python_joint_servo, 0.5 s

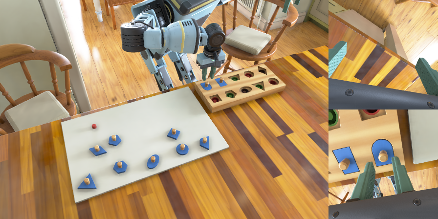R joints 148 56 -110 116 -73 87 79, 447 -272 97, 0 0 -100, -38 -92 0, 28. L joints 151 49 -95 93 113 -108 47, 487 291 246, 0 0 -100, 0 100 0, 110. Torso joints 394. Base. Camera 951 -1018 853, -49 46 -74, 69 73 0
right.servo_j([2.578, 0.977, -1.928, 2.020, -1.279, 1.522, 1.374])
right.gripper.move(0.028)
left.servo_j([2.640, 0.851, -1.667, 1.622, 1.978, -1.888, 0.818])
left.gripper.move(0.110)
torso.move(0.394)
base.move(0.000, 0.000, 0.000)

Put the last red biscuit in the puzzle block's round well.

right.servo_j([2.580, 0.977, -1.925, 2.010, -1.273, 1.529, 1.366])
left.servo_j([2.638, 0.844, -1.668, 1.616, 1.977, -1.888, 0.817])
base.move(0.003, -0.002, 0.000)
